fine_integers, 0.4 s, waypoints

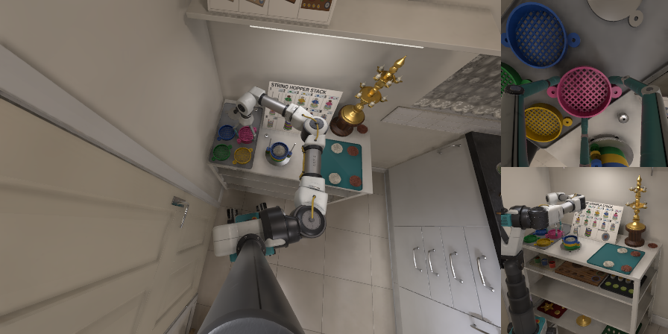R 623 -85 43, 0 0 -100, 0 -100 0, 108, tips 0 -61 200, 52 30 200, -52 30 199. Base. Camera 51 -15 1017, 33 -5 -94, -17 -99 0
62282,-8456,4308,-31388,-34,-4,10824,0,-6087,19959,5226,3028,19962,-5212,3030,19942,0,0,0

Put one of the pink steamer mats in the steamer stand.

62210,-8506,6180,-31445,19,59,8957,0,-3287,19759,1826,1028,19562,-1725,991,19547,-1,74,2
